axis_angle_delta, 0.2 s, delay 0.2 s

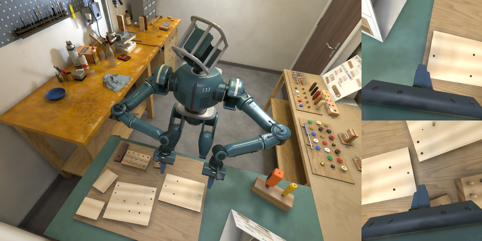R 487 -68 67, 41 2 -91, 1 -100 -1, 0. L 495 193 72, 42 -1 -91, -1 -100 0, 0. Base. Camera 906 101 978, -66 -14 -74, -26 96 5

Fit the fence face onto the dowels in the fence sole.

right position: 0.4 0.4 -1.7; rotation: 0.03 -0.02 1.00 0.5
left position: -0.3 -0.5 -1.9; rotation: -0.61 0.41 0.68 1.0
base: 0.0 0.0 0.0
